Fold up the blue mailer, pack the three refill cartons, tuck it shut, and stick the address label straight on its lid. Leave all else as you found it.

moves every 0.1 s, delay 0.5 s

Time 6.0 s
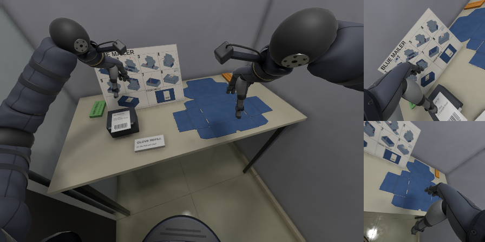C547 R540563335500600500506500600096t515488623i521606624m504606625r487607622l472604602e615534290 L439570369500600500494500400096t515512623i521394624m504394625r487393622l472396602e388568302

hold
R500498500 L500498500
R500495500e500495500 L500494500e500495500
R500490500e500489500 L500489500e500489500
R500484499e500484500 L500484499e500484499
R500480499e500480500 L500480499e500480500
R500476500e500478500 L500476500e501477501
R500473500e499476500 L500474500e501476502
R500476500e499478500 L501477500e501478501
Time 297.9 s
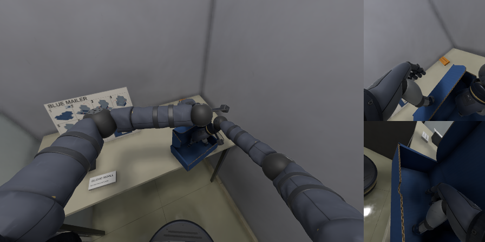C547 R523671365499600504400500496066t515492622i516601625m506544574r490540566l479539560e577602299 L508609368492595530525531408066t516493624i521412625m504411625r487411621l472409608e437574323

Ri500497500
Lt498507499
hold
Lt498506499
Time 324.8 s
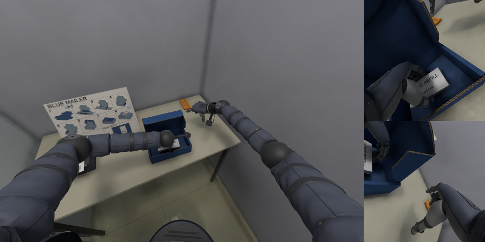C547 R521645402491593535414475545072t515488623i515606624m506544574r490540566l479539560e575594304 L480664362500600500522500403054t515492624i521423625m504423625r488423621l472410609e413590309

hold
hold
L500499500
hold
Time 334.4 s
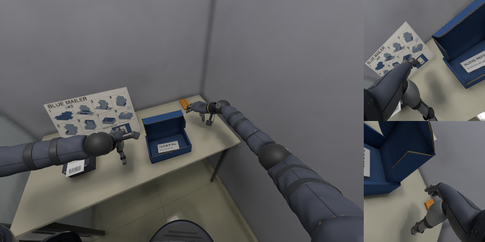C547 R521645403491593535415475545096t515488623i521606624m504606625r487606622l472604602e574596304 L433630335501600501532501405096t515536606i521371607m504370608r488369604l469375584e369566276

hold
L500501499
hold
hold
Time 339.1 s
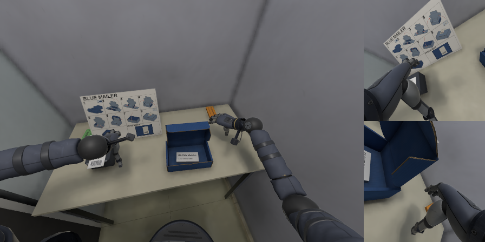C547 R553645376498593536425475561096t515488623i521606624m504606625r487606622l472604602e590619270 L429631332501600501536501407096t515536606i521371607m504370608r488369604l469375584e367564272

R522499474500505500500e511500471 B514501525
R522499474500505500500 B514500523
R523501474499505500500 L501500502 B513500523
R523501474500505500500 B513500524
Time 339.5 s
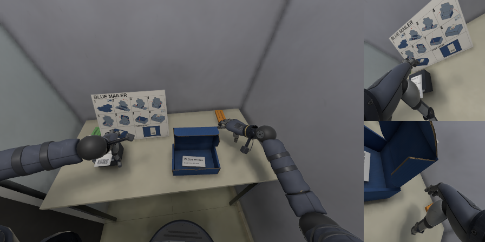C547 R564645365500593536429475566096t515488623i521606624m504606625r487606622l472604602e598620258 L428631332501600501536501407096t515536606i521371607m504370608r488369604l469375584e366564271

R520500474500505500500 B513501524
R518500475500504500500 B512500522
R518500475500504500500 L500500500 B512500521
R519500475499505500500 L502500501 B511500520
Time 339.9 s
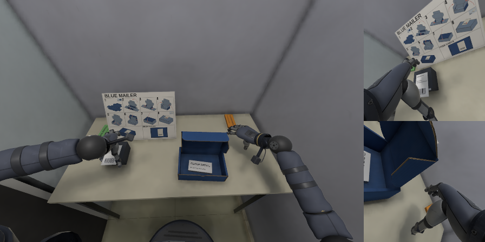C547 R574644354503593536435474571096t515488623i521606624m504606625r487606622l472604602e603619245 L428630332501600501536501407096t515536606i521371607m504370608r488369604l469375584e367564272

R517500476499505500500 B511500520
R515500477500504500500e499495474 L502500501 B510500518
R515500478500503500500 L501500501500501500500 B510500517
R514500479500503499500 L501500501 B509500517
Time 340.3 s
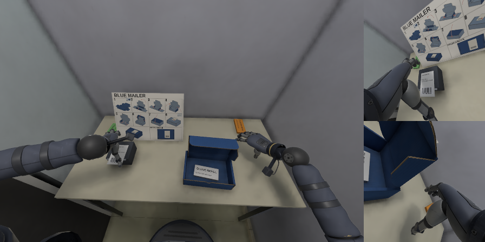C547 R583644343505593536440474576096t515488623i521606624m504606625r487606622l472604602e607616231 L429630333501600501536501407096t515536606i521371607m504370608r488369604l469375584e367564272

R513500480500504499500 L502499501 B509500516
R511500481500504500500 B508500514
R511500482499503500500 L502500501500501500500 B507500512
R510501484499503500500 L503500502 B506500511
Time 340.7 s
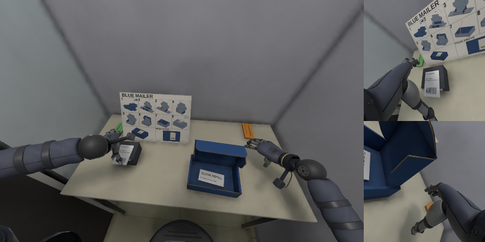C547 R591644332507593535445474580096t515488623i521606624m504606625r487606622l472604602e608613219 L429630333501600501536501407096t515536606i521371607m504370608r488369604l469375584e367565273

R508501485500503500500 L503500501 B506500509
R507500487500502500500 L503500501 B505500508
R507500489500502500500 L503500501500501500500 B504500507
R505500491 L502500501 B503500506
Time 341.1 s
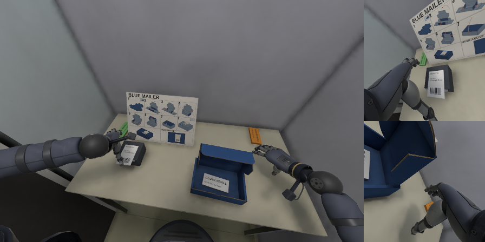C547 R596644323510593535450474583096t515488623i521606624m504606625r487606622l472604602e608610209 L430630333501600501535501406096t515536606i521371607m504370608r488369604l469375584e367565273

R504500492500501500500 L502499501 B503500504
R504500494500501500500 L503499502
R503500496500501500500 L503500502500501500500 B501500501
R502500497500501500500 L503500501
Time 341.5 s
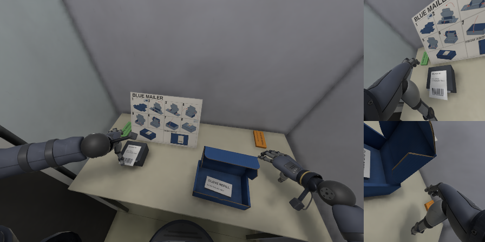C547 R600644317511593534453475585096t515488623i521606624m504606625r487606622l472604602e607607202 L431630334501600501534501406096t515536606i521371607m504370608r488369604l469375584e368565274

R502500497 L502500501
hold
hold
R501500500 L501500500
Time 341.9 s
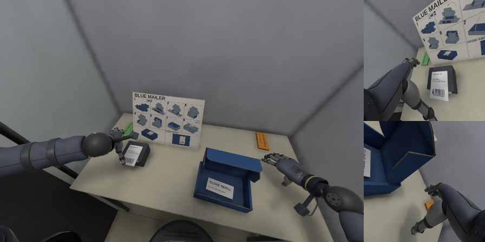C547 R602644313512593534455475585096t515488623i521606624m504606625r487606622l472604602e606606198 L432630335501600501533501406096t515536606i521371607m504370608r488369604l469375584e368566276

hold
L500500500
hold
hold
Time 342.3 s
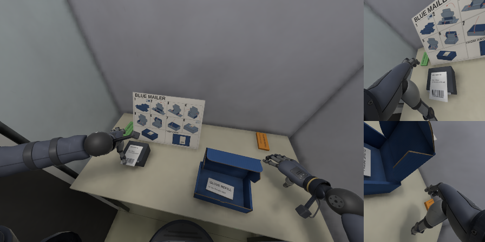C547 R603644312512593534455475586096t515488623i521606624m504606625r487606622l472604602e605605197 L433630335501600501533501405096t515536606i521371607m504370608r488369604l469375584e369566276

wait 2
R500504500e500505500 L500504500e500505500
R500512500e500513500 L500512500e500513500
R500520500e500519500 L500520500e500519500
R500524500e499521500 L500524500e500522500
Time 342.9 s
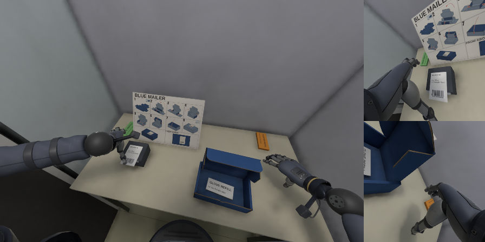C547 R603644312512593534455475586096t515488623i521606624m504606625r487606622l472604602e605605197 L433630335501600501533501405096t515536606i521371607m504370608r488369604l469375584e369566276

R500524500e499521500 L500524500e500522500
R500520500e500520500 L500520500e500520500
R500512500e501517500 L500513500e500516500
R500504500 L500504500
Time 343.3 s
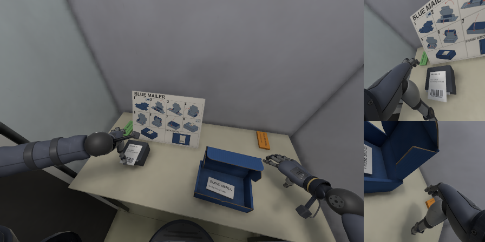C547 R603645312512593534455475586096t515488623i521606624m504606625r487606622l472604602e605604198 L433630335501600501533501405096t515536606i521370607m504370608r488369604l469375584e369565276

hold
hold
hold
hold
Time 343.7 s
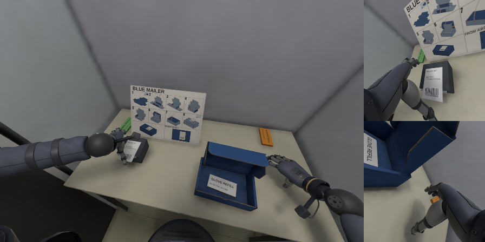C547 R603645312512593534455475586096t515488623i521606624m504606625r487606622l472604602e605605197 L433631335501600501533501405096t515536606i521370607m504370608r488369604l469375584e369566276

hold
hold
hold
hold
hold
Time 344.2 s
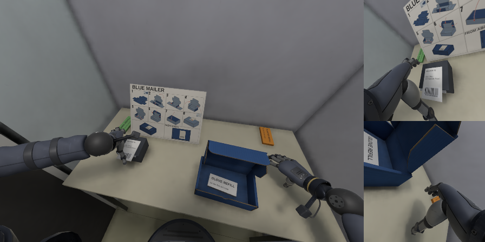C547 R603645312512593534455475586096t515488623i521606624m504606625r487606622l472604602e605605197 L433630335501600501533501405096t515536606i521370607m504370608r488369604l469375584e369566276

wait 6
L495500505500504501500t500499501i500501501r500502502l501502502
L489501513500508501500t500495503i500504502m500502501
L481502522500513502500t500498501i500502501m500501500
L474503530500519503500t500494504i500504502m500502501
L470503535500522503500t500491507i500505504m500503502
L468503537500523503500t500489508i500507504m500504502
L468503539500524503500t500504498i500497499m500500502
L469504540500522503500t500508494m500499500l500500501
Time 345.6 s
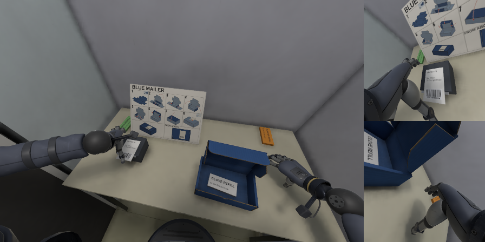C547 R603645312512593534455475586096t515488623i521606624m504606625r487606622l472604602e605605197 L431631338500600501527501404096t515535607i521372608m504370608r488371606l470377585e368565275

L476506543501517503500
L484509545501513502500l500499500
L493512547e519507535
L499515548
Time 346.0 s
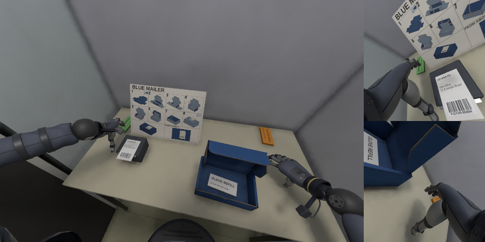C547 R603645312512593534455475586096t515488623i521606624m504606625r487606622l472604602e605605197 L419632353496600501495500400096t515526614i521378612m504373610r488371606l470377586e366562271

L503517543
L504520536
L504521528
L504520521
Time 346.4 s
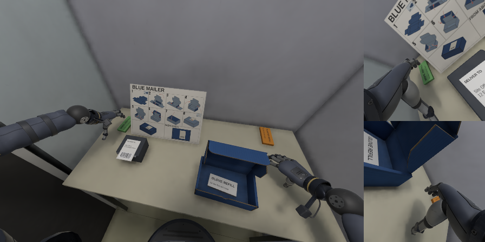C547 R604645312512593534455475586096t515488623i521606624m504606625r487606622l472604602e605605198 L408635371493600502469499405096t515534608i521373609m504372610r488371606l470377586e370563279

L503516514
L502510510
L501505504
hold
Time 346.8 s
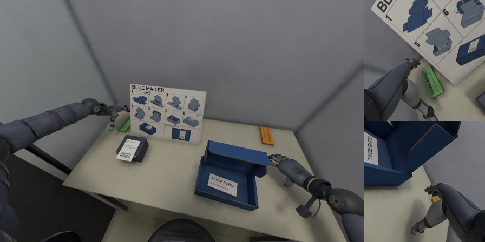C547 R603644312512593534455475586096t515488623i521606624m504606625r487606622l472604602e605605197 L409642390493600502467500405096t515534608i521372609m504372610r488371606l470378587e381569294

hold
L500500500
hold
hold
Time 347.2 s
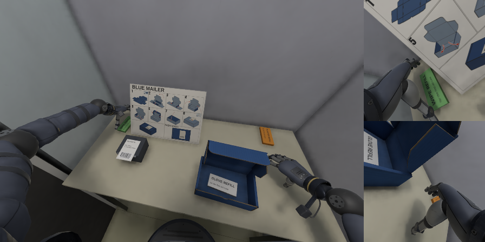C547 R603644312512593534455475586096t515488623i521606624m504606625r487606622l472604602e605605197 L410649397493600502467500405096t515534608i521372609m504372610r488371606l470378587e389574301

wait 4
L500505500
L500511500500501500500
L500517500
L500519500
L500517499
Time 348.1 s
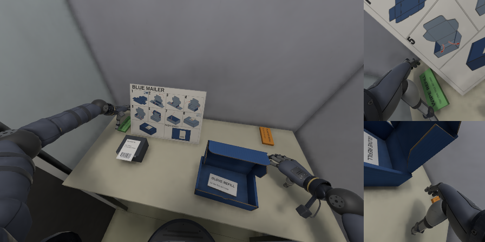C547 R603644312512593534455475586096t515488623i521606624m504606625r487606622l472604602e605605197 L410649398492600502468500405096t515534608i521372609m504372610r488371606l470377586e389574301

L501513500
L500507500
hold
hold
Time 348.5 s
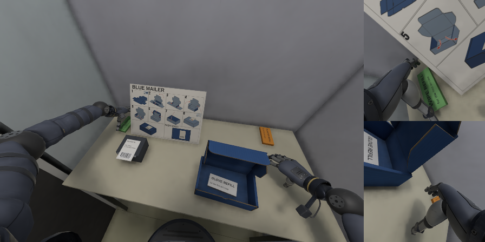C547 R603644312512593534455475586096t515488623i521606624m504606625r487606622l472604602e605605197 L410654398492600502467500406096t515534608i521372609m504372610r488371606l470377586e391577302

Lt500501500i500502502l500501501
Lt500497504i500506505m500504504r500505504l501505505
Li500507505l501505505
Lt500495504i500507505m500504504r500505504l501506505
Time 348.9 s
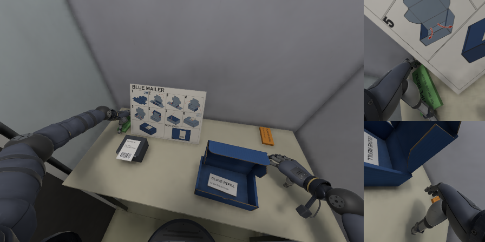C547 R603644312512593534455475586096t515488623i521606624m504606625r487606622l472604602e605605197 L410659398493600502467500406096t515534608i521372609m504372610r488371606l470377586e393580302

Lt500496502i500506504m500505504r500504504l500506505
Lt500497502i500505504m500505504r500504504l500505504
Lt500498501i500505504m500505504r500504504l500509506
Lt500498501i500502501m500505504r500506504l500508505
Lt500497502i500501500m500505504r500506504
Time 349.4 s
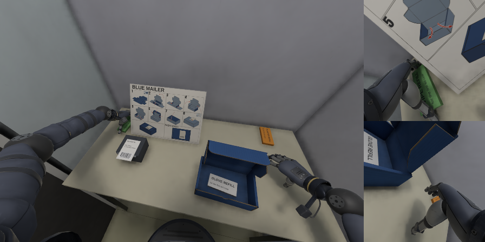C547 R603644312512593534455475586096t515488623i521606624m504606625r487606622l472604602e605605197 L410659398492600502467500406096t515531612i521378614m504376613r488376610l472384594e393580302

Lt500496503i500500499m500506503r500507504l499505503
Lt500501499m500506503r500506503l499505502
Lm500507503r500501500l500505502
Lt499497501m500502500r500501500l500492496
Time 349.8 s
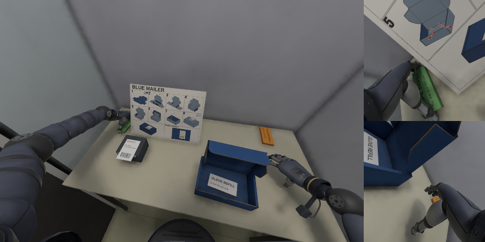C547 R603644312512593534455475586096t515488623i521606624m504606625r487606622l472604602e605605197 L410659398492600503467500406096t515528614i521383618m504381618r488380614l473396602e393580302

Lt499492504i500503501m500503500r500501500l500487493
Lt499490505i500505502m500504500r500502501
Lt500491504i500506503m500506501r500503501
Lr500504501
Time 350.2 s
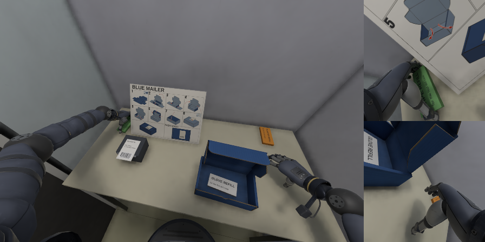C547 R603644312512593534455475586096t515488623i521606624m504606625r487606622l472604602e605605198 L410659398493600503467500406096t516526615i521383617m504385621r488386618l472404607e393580302

hold
Lt499494502m500506502
hold
hold
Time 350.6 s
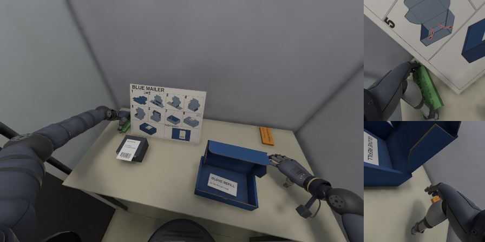C547 R603644312512593534455475586096t515488623i521606624m504606625r487606622l472604602e605605198 L410659398492600503467500406096t516522618i521384617m504385621r488385617l472394601e393580302

hold
hold
Lt499495501
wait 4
L500497500
L500491500e496491500
L499483498e491486498
L497478494
L494476486
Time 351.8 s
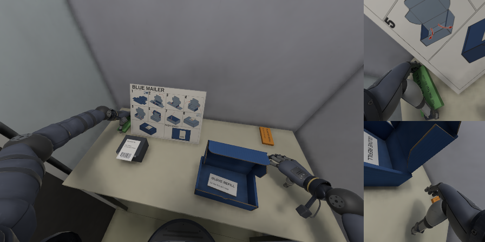C547 R603644312512593534455475586096t515488623i521606624m504606625r487606622l472604602e605605198 L410659398493600503467500406096t516521618i521384618m504385621r487386617l472393601e393580302

L492476480
L492481481t497496502m500507502r501504502
L494487486
L498493493
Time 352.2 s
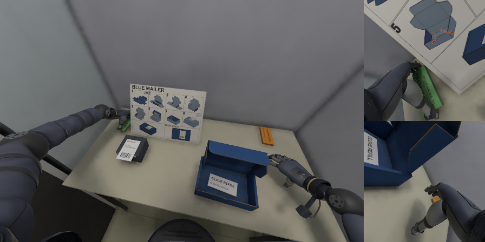C547 R603645312512593534455475586096t515488623i521606624m504606625r487606622l472604602e605605197 L410656397492600502467500406096t517521618i521384618m504386621r487386617l472393601e391577301

Lm501505501r500505502
L500500500
hold
hold
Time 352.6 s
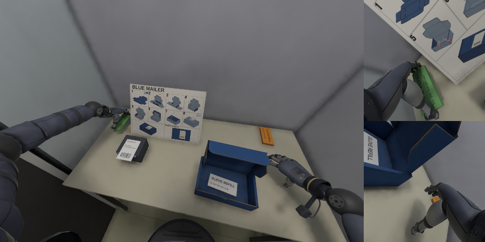C547 R604645312512593534455475586096t515488623i521606624m504606625r487606622l472604602e605605198 L407646390492600503467500406096t517521618i521384618m504386621r487386617l472393601e382570295

hold
hold
hold
L499495491500502500500t499494502i499503501m500505501r500505502
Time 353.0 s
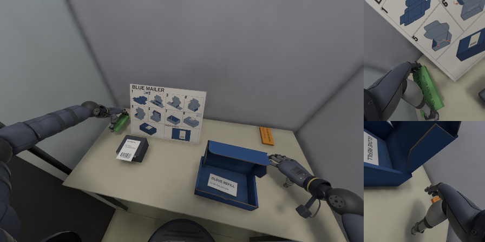C547 R603645312512593534455475586096t515488623i521606624m504606625r487606622l472604602e605605197 L406644388492600503467500406096t516523618i521385618m504387622r488387618l472393601e380569293

L497489481500504500500
L493482469500505500500
L494478459500507500500
L500478453500509500500
L508482452500511500500
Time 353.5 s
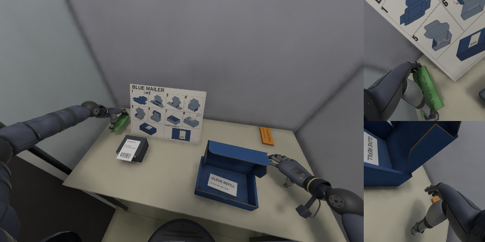C547 R603645312512593534455475586096t515488623i521606624m504606625r487606622l472604602e605605197 L406644388492600502466500406096t516523618i521385618m504387622r488387618l472393601e380569293

R500500500 L518486452500513500500
L525489453499514500500
L531491456499514500500
L536494460499513500500
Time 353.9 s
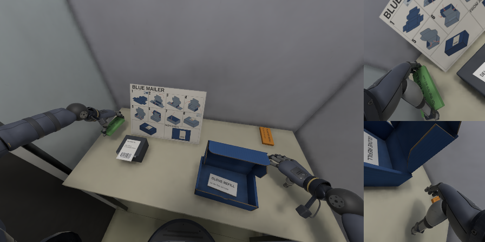C547 R604645312512593534455475586096t515488623i521606624m504606625r487606622l472604602e605605197 L404637373492600504458500409096t517522618i520385618m504386622r487387618l472393601e371565282

L542497466499512499500
L546499471499512499500
L548500473499512500500e503501512
L549500474500512500500t497494502i501504502r501506502
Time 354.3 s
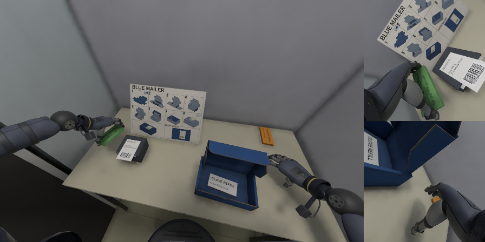C547 R603645312512593534455475586096t515488623i521606624m504606625r487606622l472604602e605605197 L412631353492600505441500419096t517522618i520385618m504386622r487387618l472393601e364559266

L549500475500512499500
L549501474499512499500
L549500474499511500500
L549500474500511500500
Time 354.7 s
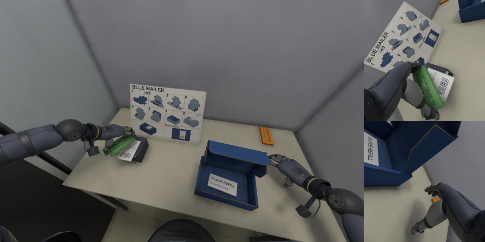C547 R603645312512593534455475586096t515488623i521606624m504606625r487606622l472604602e605605197 L431629338494600506427500431096t517522618i520385618m504386622r487387618l472393601e363559263

L549500474500512499500
L549500474499512499500
L549500474500511500500e527517537
L549500474500511500500e532515539
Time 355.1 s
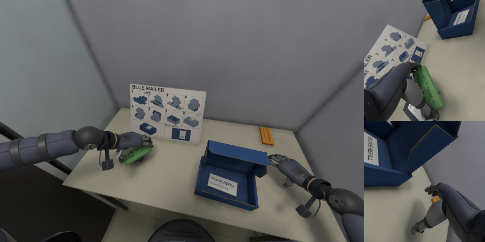C547 R603644312512593534455475586096t515488623i521606624m504606625r487606622l472604602e605605197 L452630327495600507416500446096t517522618i521385618m504386622r488387618l472393601e366561271

L549500474500512499500e536518536
L548500474500512499500e541519534
L548500474500511500500
L548500474500511500500
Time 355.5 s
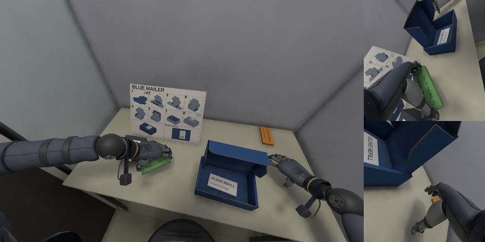C547 R603644312512593534455475586096t515488623i521606624m504606625r487606622l472604602e605605197 L474630315497600507408500461096t516522618i521385618m504386622r488387618l472393601e374568285

L549500475499511499500
L550500478500510499500
L551501483500507500500
L552503490500504500500e558509514
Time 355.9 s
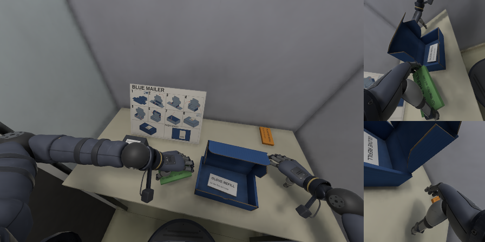C547 R603644312512593534455475586096t515488623i521606624m504606625r487606622l472604602e605605197 L495630304498600508402500478096t516522618i521385618m504386622r488387618l472393601e390576301

L550504498e553505509
L546506504500501499500
L537509511
L527513518
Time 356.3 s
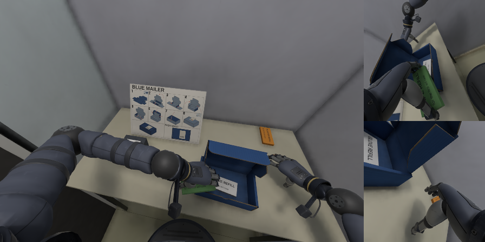C547 R603644312512593534455475586096t515488623i521606624m504606625r487606622l472604602e605605197 L517630294499600508400500493096t516522618i521385618m504386622r488387618l472393601e413584313

L517518519
L510524515
L505528509
L502530504
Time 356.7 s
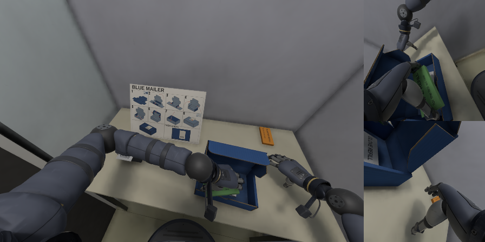C547 R603645312512593534455475586096t515488623i521606624m504606625r487606622l472604602e605605197 L538633293499600507400500496096t516522618i521385618m504386622r488387618l472393601e437587317

L500527502
L499523500
L499515500
L500508500
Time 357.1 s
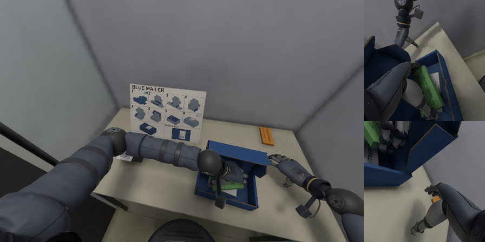C547 R603645312512593534455475586096t515488623i521606624m504606625r487606622l472604602e605605197 L545642300500600507400500496096t516522618i521385618m504386622r488387618l472393601e443590316

L500503500
hold
hold
hold
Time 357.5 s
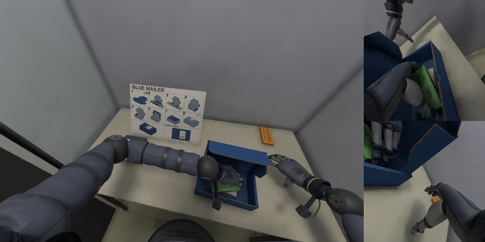C547 R603645312512593534455475586096t515488623i521606624m504606625r487606622l472604602e605605197 L546653301500600507400500496096t516522618i521385618m504386622r488387618l472393601e443596313

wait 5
R502499504500498499500t500509501i500491501m500495500r500495500l500497502 Lt497497501i500502501m500503501r500503501l500499500
R504498509499496498500 Lt500499500i500501500m500501500r500501500
R506497516498493498500t500507501i500493501m500495500r500495500l500497502 Lt500501499i500499499m500499499r500499499l500499499
R508496522498490497500m500499500r500495500l500497502 L500499500t500503499i500497498m500497498r500497498l500497498
R509495526498488496500m500496500l500496502 L500492500t503504497i500496497m500496497r500496498l500496497
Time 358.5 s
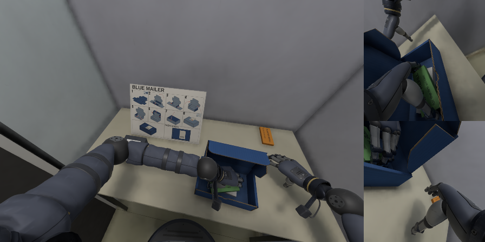C547 R603645312512593534455475586096t515488623i521606624m504606625r487606622l472604602e605605197 L546654301500600508400500496096t516522618i521385618m504386622r488387618l472393601e443597312

R510494527498488495500 L500484500t500506496i500493495m500492494r500490493l500491493e501490507
R511494527497488495500 L500475499t498509491i500490492m500489490r500487490l498487487
R511494527497487495500 L499468498t497507493i500493494
R511493529498487495500 L495466493r500495495
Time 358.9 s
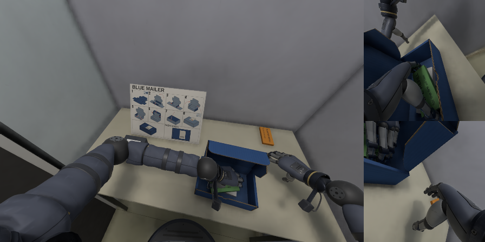C547 R605644317512594533448478582088t515496624i521597625m504601625r488601622l472601604e610604202 L546654301500600508400500496096t517523617i521383617m504385621r487386617l472393600e443597312

R512494531499486495500 L489469487m500498499l499496496
R515495535500483494500 L480475483
R518495539501480494500 L471481482
R519496543502479494500 L463487487
